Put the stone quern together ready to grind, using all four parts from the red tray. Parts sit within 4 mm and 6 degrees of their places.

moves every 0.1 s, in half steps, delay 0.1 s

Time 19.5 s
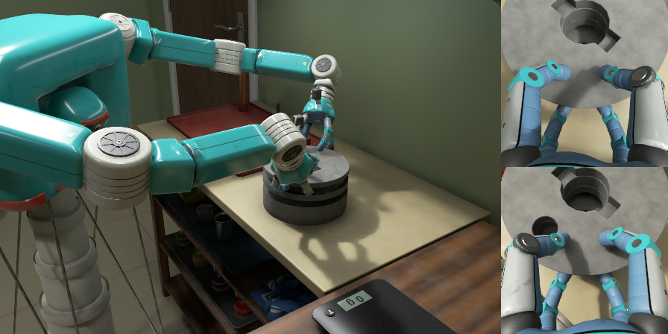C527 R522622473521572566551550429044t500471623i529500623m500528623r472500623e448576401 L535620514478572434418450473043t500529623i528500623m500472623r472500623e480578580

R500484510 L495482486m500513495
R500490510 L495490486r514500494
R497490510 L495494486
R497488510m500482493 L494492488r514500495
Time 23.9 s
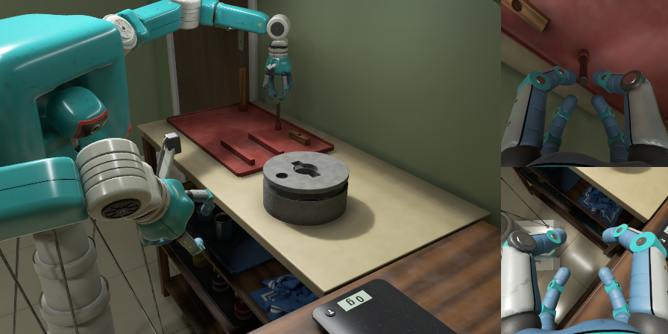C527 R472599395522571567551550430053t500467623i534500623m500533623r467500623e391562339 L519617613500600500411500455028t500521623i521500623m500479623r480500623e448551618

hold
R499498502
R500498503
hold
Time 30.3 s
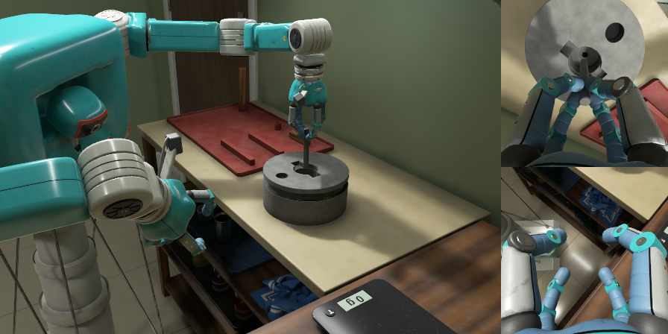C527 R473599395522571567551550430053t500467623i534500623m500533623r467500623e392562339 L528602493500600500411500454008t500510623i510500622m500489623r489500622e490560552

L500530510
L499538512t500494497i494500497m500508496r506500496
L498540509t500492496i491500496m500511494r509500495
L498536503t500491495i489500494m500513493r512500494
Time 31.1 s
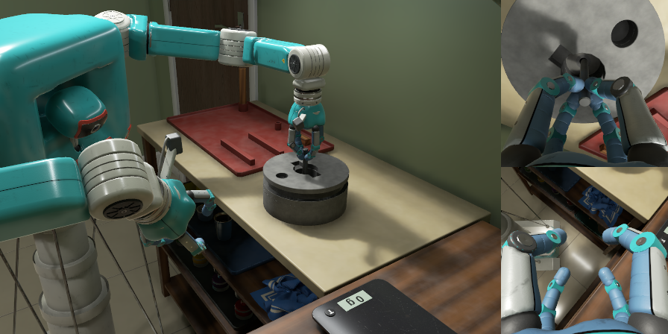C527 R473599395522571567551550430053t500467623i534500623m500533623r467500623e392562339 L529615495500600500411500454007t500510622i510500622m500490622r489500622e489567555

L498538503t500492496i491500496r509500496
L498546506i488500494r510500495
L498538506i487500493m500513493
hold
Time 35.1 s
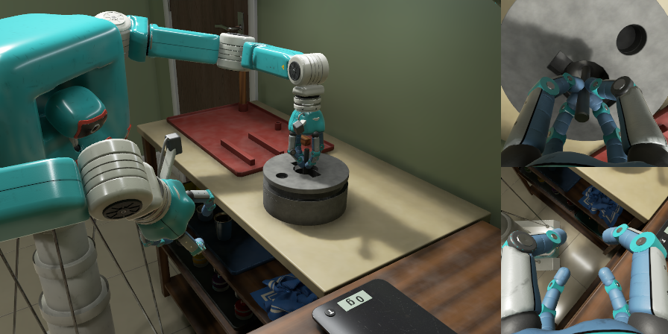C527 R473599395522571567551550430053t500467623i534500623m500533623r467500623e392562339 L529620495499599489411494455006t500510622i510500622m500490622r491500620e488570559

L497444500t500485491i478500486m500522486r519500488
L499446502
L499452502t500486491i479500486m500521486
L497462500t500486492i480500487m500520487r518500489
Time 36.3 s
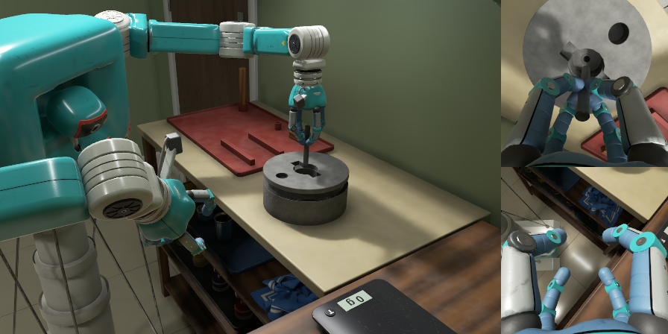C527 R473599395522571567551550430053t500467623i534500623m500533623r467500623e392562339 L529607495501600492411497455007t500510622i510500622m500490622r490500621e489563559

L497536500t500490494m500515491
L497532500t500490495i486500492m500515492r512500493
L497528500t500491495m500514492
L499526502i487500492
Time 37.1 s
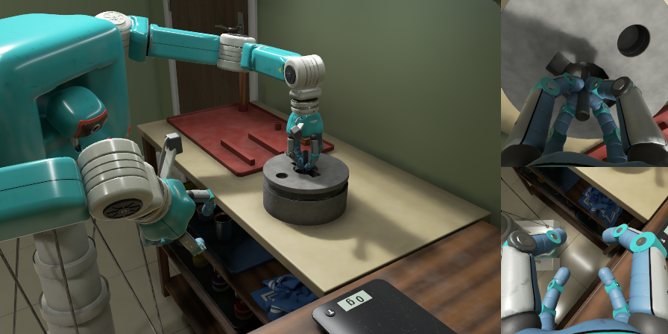C527 R473599395522571567551550430053t500467623i534500623m500533623r467500623e392562339 L529622494503600495411500455007t500510622i510500622m500490622r490500621e488571558

Lm500512493
hold
Lt500493496i490500494m500511494r509500495
Lt500496498i494500497m500507497r506500497
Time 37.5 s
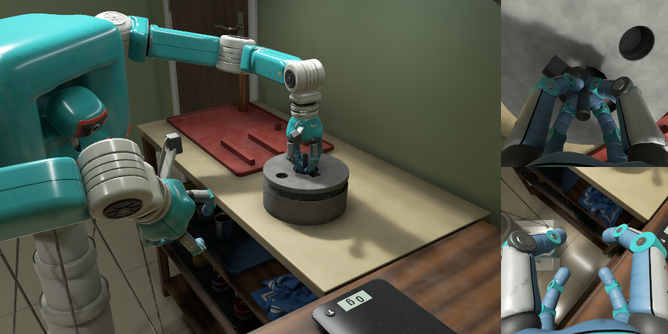C527 R473599395522571567551550430053t500467623i534500623m500533623r467500623e392562339 L529623494503600495411500454007t500510623i510500622m500490622r490500621e488572558

Lt500499500i499500500m500501500r501500500
Lt500501500i501500500m500499500r499500500
L500494500t500502500i502500500m500498500r497500500
L500492500t500504499i503500499m500497499r496500499
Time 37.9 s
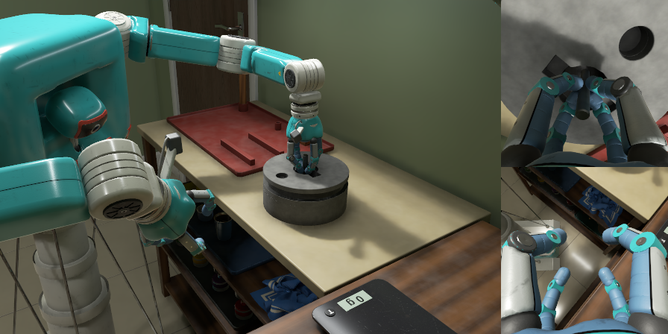C527 R473599395522571567551550430053t500467623i534500623m500533623r467500623e392562339 L529623494503600495411500454009t500511623i512500623m500488623r489500622e488572558

L497492500t500507500i506500500m500494500r493500500
L497486500t500509500i508500500m500491500r491500501
L499470502r493500502
L499458507t500505500i507500500m500493500r494500501
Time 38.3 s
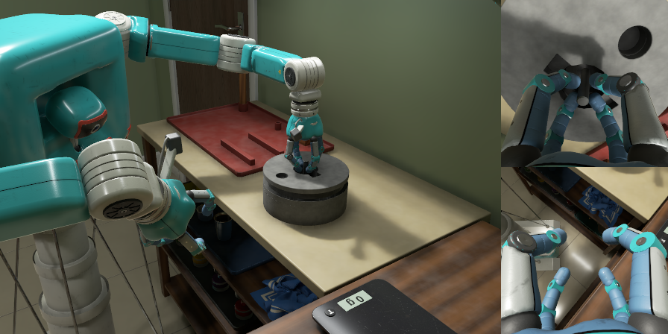C527 R473599395522571567551550430053t500467623i534500623m500533623r467500623e392562339 L529622494503600495411500455021t500518623i517500623m500484623r483500622e488571558

L498460522500494500500t500509500i511500501m500489501r490500501
L502468542500488500500
L503482571502482501500
L504496592502476501500i503500500m500497500
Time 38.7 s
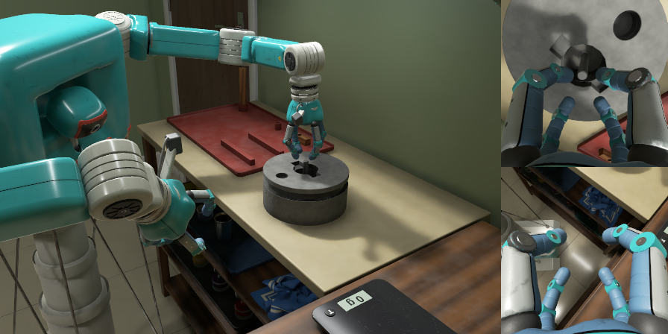C527 R473599395522571567551550430053t500467623i534500623m500533623r467500623e392562339 L529614499504600495413501451040t500527623i526500623m500473623r474500623e488567562

L506504601502474501500t500501500
L504506602500474503500
L504508602500474503500
L506510601502474501500
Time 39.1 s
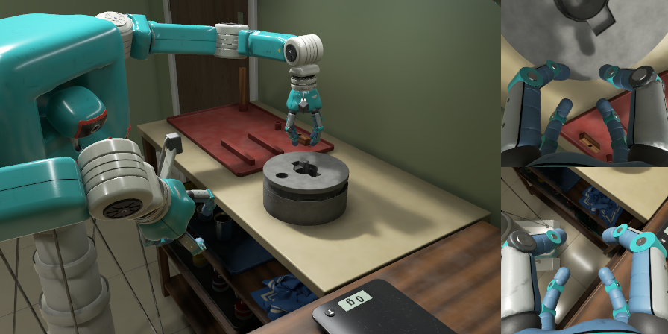C527 R473599395522571567551550430053t500467623i534500623m500533623r467500623e392562339 L530615520503600496424500435045t500529623i529500623m500471623r471500623e483566578

L506512601502474501500
L506514601502474501500
L506514601502474501500
L507516599500474503500
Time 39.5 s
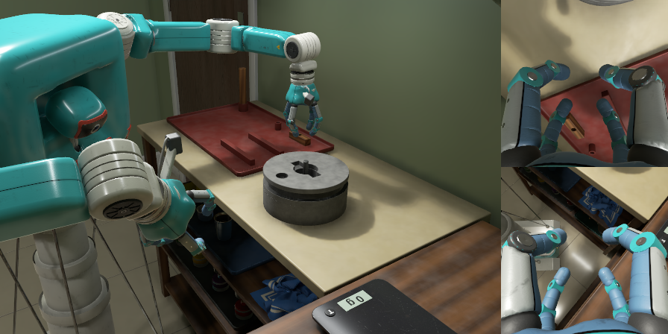C527 R473599395522571567551550430053t500467623i534500623m500533623r467500623e392562339 L531618542503600498438500421046t500529623i529500623m500471623r471500623e476566592

L506518601500474503500
L506520601502474501500
L505522598503474502500
L505526595502476501500
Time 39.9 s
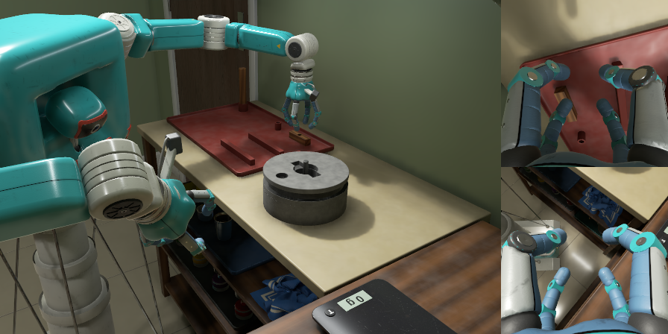C527 R473599395522571567551550430053t500467623i534500623m500533623r467500623e392562339 L533622564501600498455499411046t500529623i529500623m500471623r471500623e469565601

L504532592502476501500
L503534581502476501500
L501532557502482501500
L501526531502490501500
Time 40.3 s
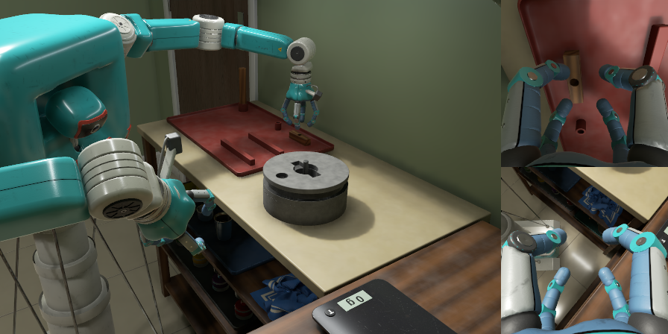C527 R473599395522571567551550430053t500467623i534500623m500533623r467500623e392562339 L534629584500600500473500404046t500529623i529500623m500471623r471500623e465566605

L500514510
L499502502501498498500
hold
hold
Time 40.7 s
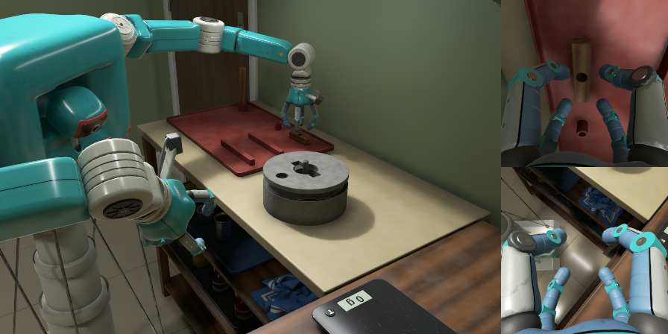C527 R473599395522571567551550430053t500467623i534500623m500533623r467500623e392562339 L534633588500600500477500403046t500529623i529500623m500471623r471500623e465567605

L502512501
L503528502
L502534504
L500530503
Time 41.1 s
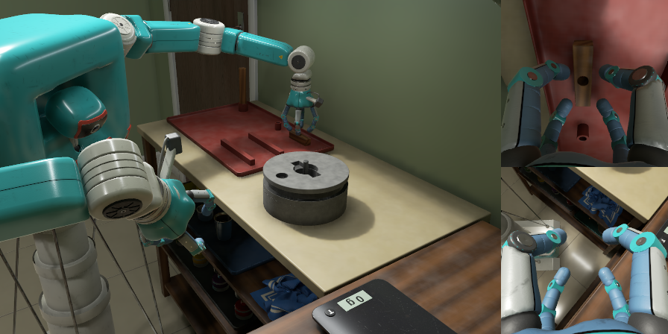C527 R473599395522571567551550430053t500467623i534500623m500533623r467500623e392562339 L535636588500600500478500403046t500529623i529500623m500471623r471500623e466569604

L500518500
hold
hold
Lt500496500i495500500m500505500r504500500
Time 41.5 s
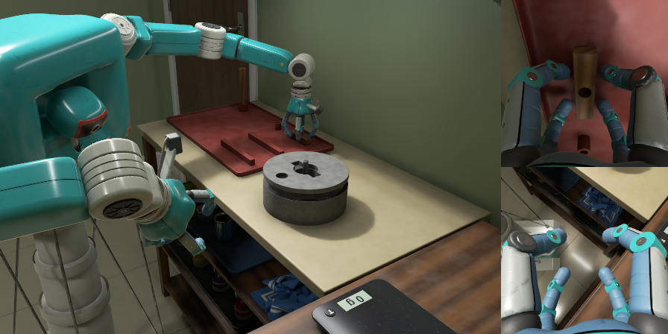C527 R473599395522571567551550430053t500467623i534500623m500533623r467500623e392562339 L535641588500600500478500403046t500529623i529500623m500471623r471500623e466571603

Lt500490500r505500500
L499498502t500492500i495500500m500505500r505500500
Li494500500m500505500r505500500
Lt500499500i494500500m500505500r505500500
Li499500500m500506500r505500500
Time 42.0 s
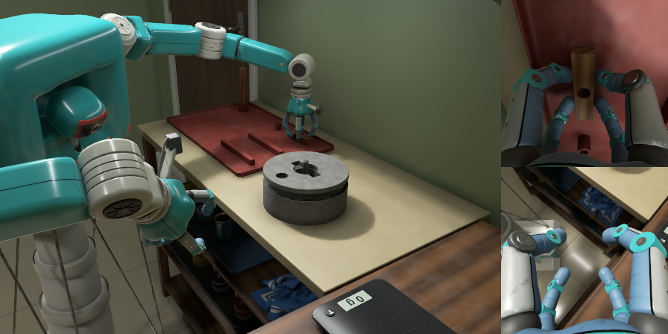C527 R473599395522571567551550430053t500467623i534500623m500533623r467500623e392562339 L535641588500600500478500403033t500522623i525500623m500475623r476500623e466571603

Lt500487494i483500492m500517492r517500492
Lt500476487i469500480m500530481r531500481
Lt500473483i464500474m500534475r534500475
Lt500476486i468500479m500531479r531500479
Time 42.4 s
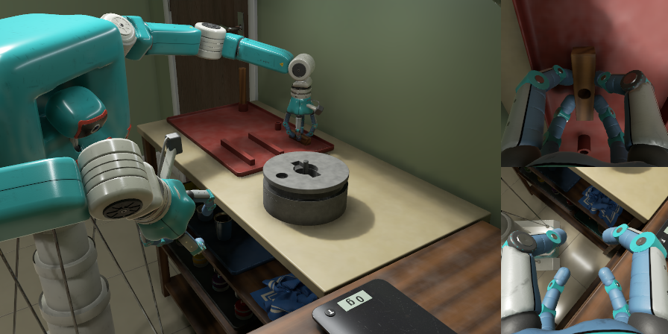C527 R473599395522571567551550430053t500467623i534500623m500533623r467500623e392562339 L535641588500600500478500403027t500520622i521500622m500480622r479500622e466571603

Lt500478487i469500480m500530480r530500480
hold
hold
L498476496
L499456489
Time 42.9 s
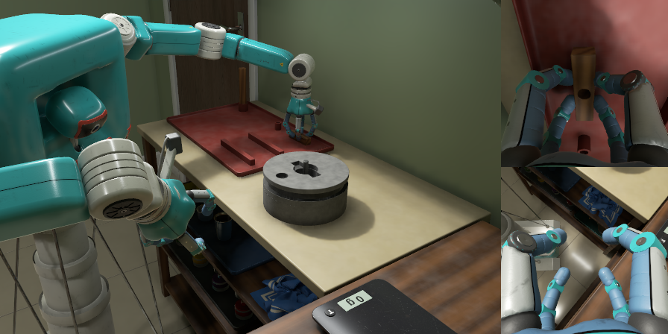C527 R473599395522571567551550430053t500467623i534500623m500533623r467500623e392562339 L535641588500600500478500403026t500519622i521500622m500480622r480500622e466571603

L497442462
L493438434
L492444413
L491452404499502502500
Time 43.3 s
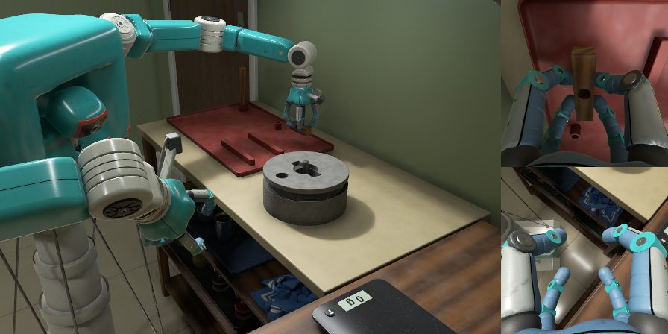C527 R473599395522571567551550430053t500467623i534500623m500533623r467500623e392562339 L534629578500600501478501403026t500519622i521500622m500480622r480500622e467567604

L492458400
L493462398
L490466396
L490468396498502499500
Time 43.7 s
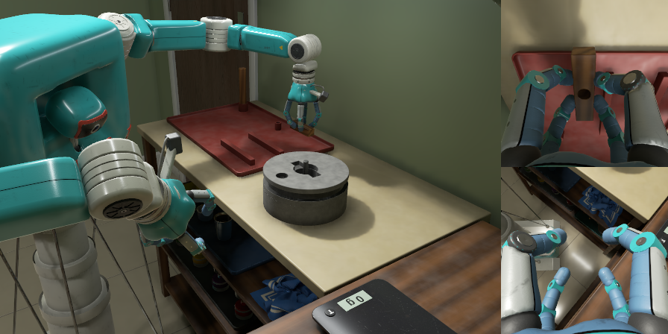C527 R473599395522571567551550430053t500467623i534500623m500533623r467500623e392562339 L533621556499600500476500403026t500519622i521500622m500480622r480500622e472566597

L490470396
L491472394
L491474394
L490476396500502500500
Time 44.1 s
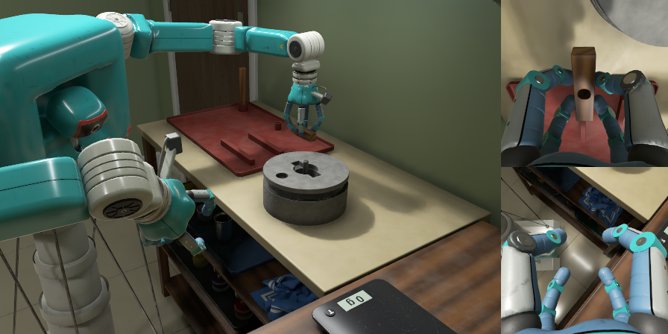C527 R473599395522571567551550430053t500467623i534500623m500533623r467500623e392562339 L531615533500600500476500403026t500519622i521500622m500480622r480500622e480566586

L490476396
L489478393
L491482394i469501480r530501480
L490486401498502499500i469501480m500531479r530501480
